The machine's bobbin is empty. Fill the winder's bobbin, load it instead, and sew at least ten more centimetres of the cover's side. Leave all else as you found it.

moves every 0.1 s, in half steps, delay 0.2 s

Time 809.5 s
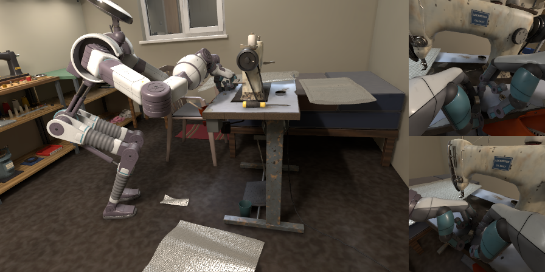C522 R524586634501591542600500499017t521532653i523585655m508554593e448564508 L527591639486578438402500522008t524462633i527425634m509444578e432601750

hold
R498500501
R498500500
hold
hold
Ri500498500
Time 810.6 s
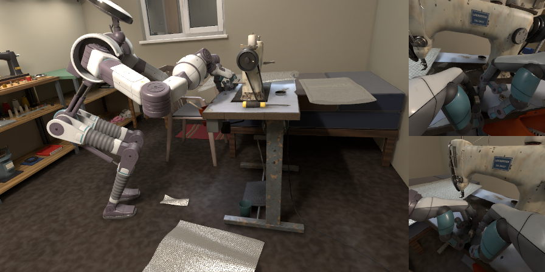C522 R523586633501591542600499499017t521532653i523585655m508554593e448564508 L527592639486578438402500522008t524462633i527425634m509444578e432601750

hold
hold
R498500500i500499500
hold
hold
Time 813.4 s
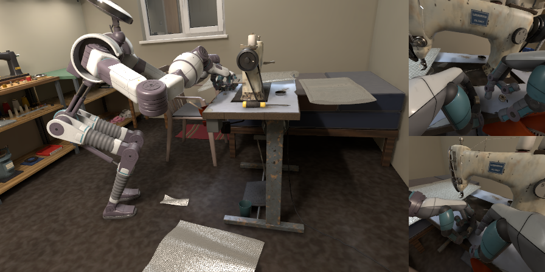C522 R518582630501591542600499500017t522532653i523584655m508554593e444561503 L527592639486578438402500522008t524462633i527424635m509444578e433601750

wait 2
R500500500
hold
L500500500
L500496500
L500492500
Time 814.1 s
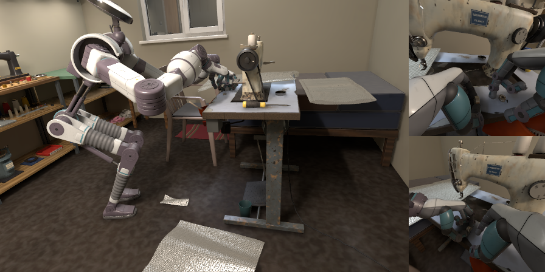C522 R517581628501591542600499500017t522532653i523584655m508554593e444560502 L527592639486578438402500522008t524462633i527424635m509444578e433601750

L500488500
L500488500
L500490500
L500492500
hold
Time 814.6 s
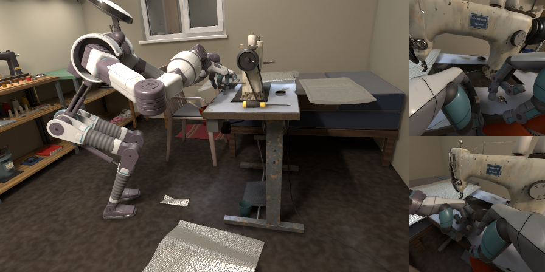C522 R517581628501591542600499500017t522532653i523584655m508554593e444560502 L527589639486578438402500522008t524462633i527424635m509444578e433600750

hold
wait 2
Rt500495501i499507501
Rt499481502i498519502
Rt500470502i499535500
Rt500463498i500535497
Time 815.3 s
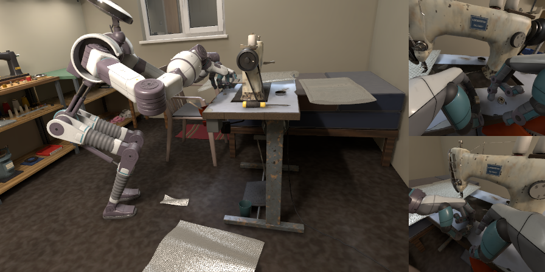C522 R517581628501591542600499500029t521525655i522593656m508554593e444560502 L527589639486578438402500522008t524462633i527424635m509444578e434600750

Rt501473496i501523496
hold
Ri500503499
hold
hold
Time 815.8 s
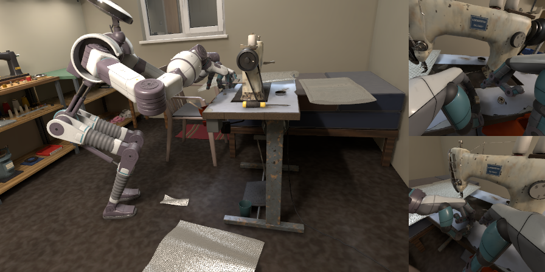C522 R517581629501591542600499500085t522487652i522629653m508554593e444560502 L527589639486578438402500522008t524462633i527424635m509444578e434600750

Rt500507502i500498501
Rt500511502i500494502
Rt500513501i500492502
Rt499511500i499490501
Rt499509499i499490500
Rt500509499i500490499
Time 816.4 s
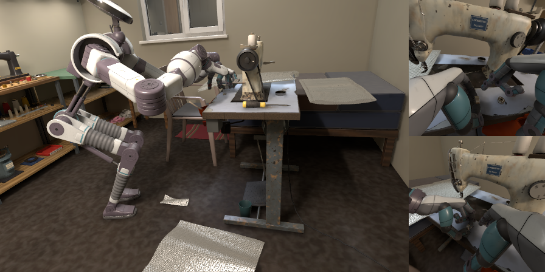C522 R517581628501591542600499500065t522501654i522619655m508554593e444560502 L527589639486578438402500522008t524462633i527424635m509444578e434600750

Rt500508499i500491500
Rt500509494i500490497
Rt502511487i501490492
Rt503510483i502490487
Rt502506487i503492484
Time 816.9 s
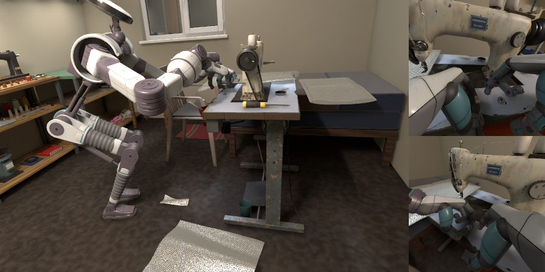C522 R517581628501591542600499500037t523520643i522599649m508554593e444560502 L527589639486578438402500522008t524462633i527424635m509444578e434600750

Rt500506493i502492489
Rt500507498i502491495
Rt500510499i501490499
Ri500495500
Ri500495500
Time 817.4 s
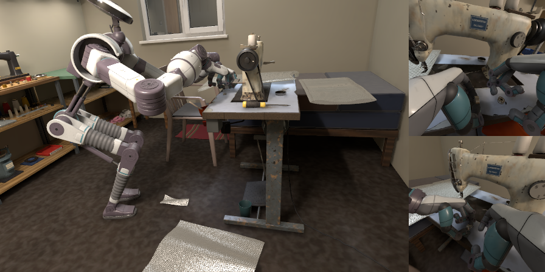C522 R517581628501591542600499500020t524530634i525586635m508554593e444560502 L527589639486578438402500522008t524462633i527424635m509444578e434600750

Rt500499500
Rt500499500
Rt500502500i500499500
Rt500500499i500498499m500500499
Rt500499500i500499500
Rt500499500
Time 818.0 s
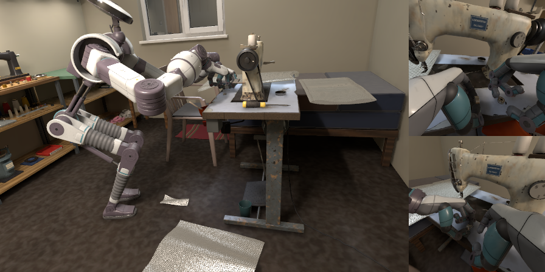C522 R517581628501591542600499500013t524534633i526580635m508554593e444560502 L527589639486578438402500522008t524462633i527424635m509444578e434600750

Rt500502500i500498500m500500499
Rt501505499i501496499m500500496
Rt500502500i500501500m500500501
hold
hold
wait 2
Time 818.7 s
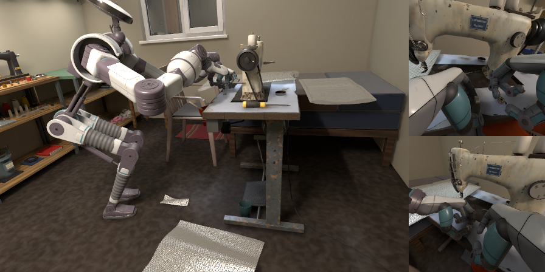C522 R517581628501591542600499500011t524536633i526580635m508554593e444560502 L527589639486578438402500522008t524462633i527424635m509444578e434600750

hold
hold
hold
Lt502491497
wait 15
R505506503506502499500
R509512504515502499500
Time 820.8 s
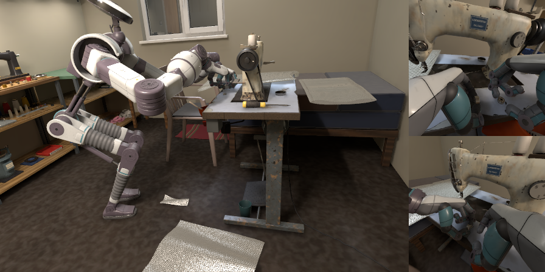C522 R517581629501591542600499500011t524536633i526580635m508554593e444560502 L527589639486578438402500522008t524462633i527424635m509444578e434600750

R515520508525504500500
R519522509531506499500
R522526509535506500500
R522526509533506500500
R519522509529506499500
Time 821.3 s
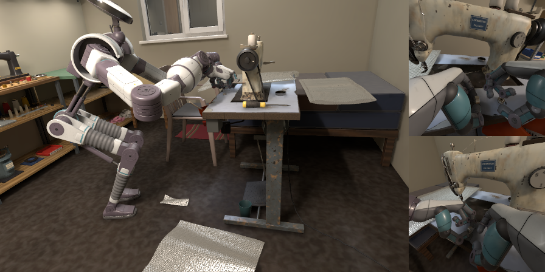C522 R521585631502580560600500496011t524536633i526580635m508554593e438567500 L527589639486578438402500522008t524462633i527424635m509444578e434600750

R512516509523506499500e482522496
R507510504
hold
hold
hold
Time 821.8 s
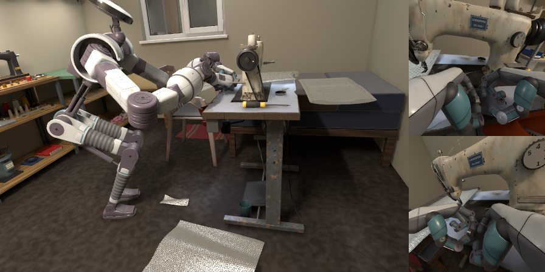C522 R524588633505570571600500493011t524536633i526580635m508554593e434571500 L527589639486578438402500522008t524462633i527424635m509444578e434600750

R501500502
R503500503
R505500503
R505500503
R505498503
R505500503
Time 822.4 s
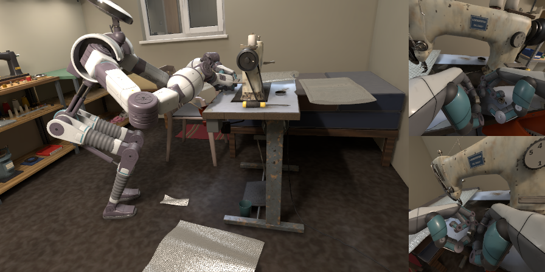C522 R525588634505570571600500493011t524536633i526580635m508554593e435572500 L527589639486578438402500522008t524462633i527424635m509444578e434600750

hold
hold
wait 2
R501500502
hold
hold
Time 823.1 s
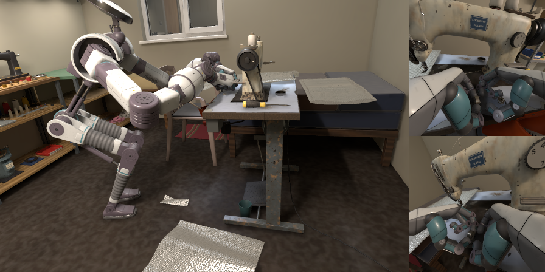C522 R526588634505570571600500493011t524536633i526580635m508554593e436572501 L527589639486578438402500522008t524462633i527424635m509444578e434600750

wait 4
R500500502
hold
hold
R502500500
hold
hold
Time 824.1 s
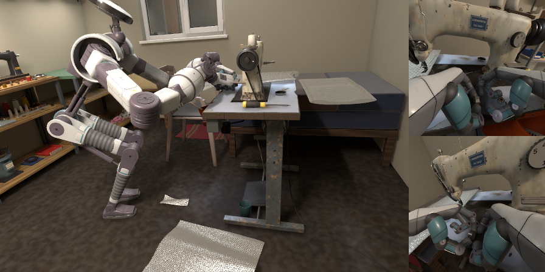C522 R526588635505570571600500493011t524536633i526580635m508554593e436572501 L527589639486578438402500522008t524462633i527424635m509444578e434600750

hold
hold
R500500502
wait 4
R498500500
hold
hold
hold
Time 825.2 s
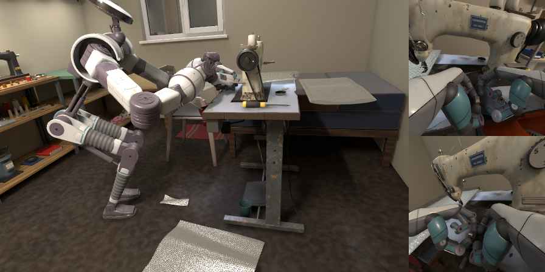C522 R526588635505570571600500493011t524536633i526580635m508554593e436572502 L527589639486578438402500522008t524462633i527424635m509444578e434600750

hold
R500500502
hold
hold
hold
R498500500
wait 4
R498500501
hold
hold
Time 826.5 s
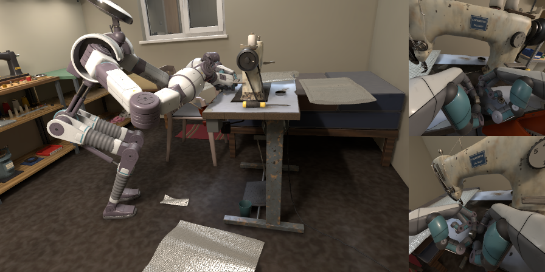C522 R526588635505570571600500493011t524536633i526580635m508554593e436572502 L527589639486578438402500522008t524462633i527424635m509444578e434600750

R500500500
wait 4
R498500500
hold
hold
hold
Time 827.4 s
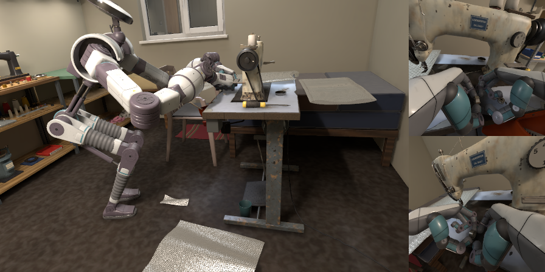C522 R525588635505570571600500493012t524536633i526581635m508554593e436573501 L527589639486578438402500522008t524462633i527424635m509444578e434600750

R500500502
hold
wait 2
R498500500
hold
hold
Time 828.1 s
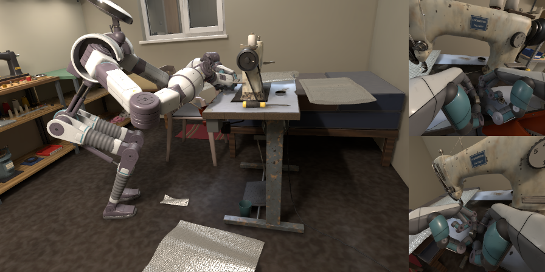C522 R525588635505570571600500493011t524536633i526581635m508554593e436573502 L527589639486578438402500522008t524462633i527424635m509444578e434600750

hold
R498500501
hold
hold
hold
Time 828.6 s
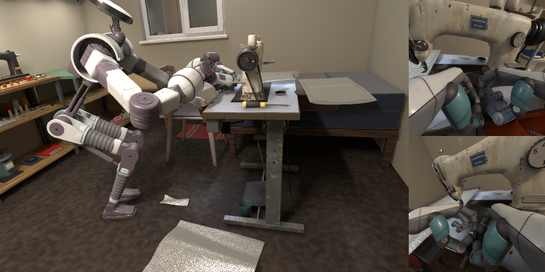C522 R525588636505570571600500493011t524536633i526581635m508554593e436573501 L527589639486578438402500522008t524462633i527424635m509444578e434600750

R502500499
R505498497
R507498496
R507498496
hold
hold
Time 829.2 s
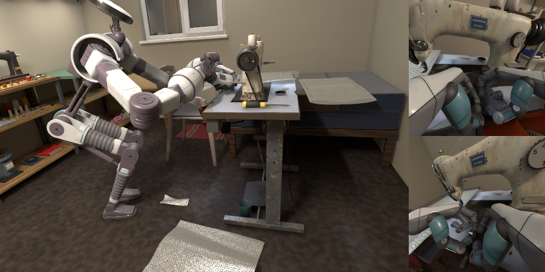C522 R526588635505570571600500493011t524536633i526581635m508554593e436572501 L527589639486578438402500522008t525462633i527424635m509444578e434600750

hold
R500500500504504499500
R500500502506508499500
R500500502508510500500
R499498504509510498500
